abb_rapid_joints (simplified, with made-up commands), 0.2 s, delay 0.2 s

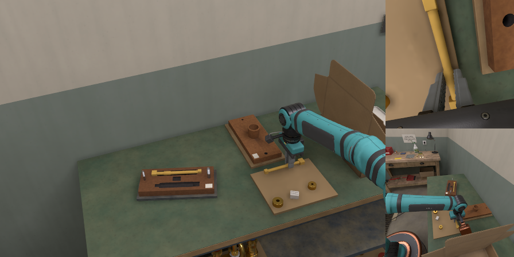R joints 13 2 105 0 73 93, 648 -133 31, 0 0 -100, 96 -28 0, 15. Base. Camera -183 754 1138, 69 -39 -61, -55 -83 -8
MoveAbsJ [12.8,1.7,105.2,0.0,73.1,93.2], v10, fine, tool0;
g_MoveTo 14.6;
Set_base [0.0,0.0,0.0];

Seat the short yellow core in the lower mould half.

MoveAbsJ [10.7,1.1,100.7,0.0,78.2,96.2], v200, fine, tool0;
g_MoveTo 10.6;
Set_base [-0.1,0.0,0.0];
